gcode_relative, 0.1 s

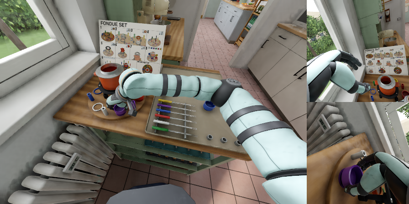R 493 105 47, 22 -5 -97, 20 98 -1, 44, tips 13 10 104, 18 67 105, 3 66 105. L 396 226 486, 36 -42 -83, -92 -33 -23, 45, tips 12 -10 104, 20 -67 105, 6 -68 105. Base. Head -6 36. Camera 199 -8 424, 64 -9 -76, -11 -99 3

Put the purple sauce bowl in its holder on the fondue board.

T1 G91 G1 X0.0 Y0.0 Z0.0 A0.0 B0.0 C0.0 S42.2
T1 M100 (thumb) 0.0 -5.1 0.5
T1 M100 (index) 0.0 4.0 0.5
T1 M100 (middle) -0.5 2.1 0.0
T2 G91 G1 X0.0 Y0.0 Z0.0 A0.0 B0.0 C0.0 S44.9
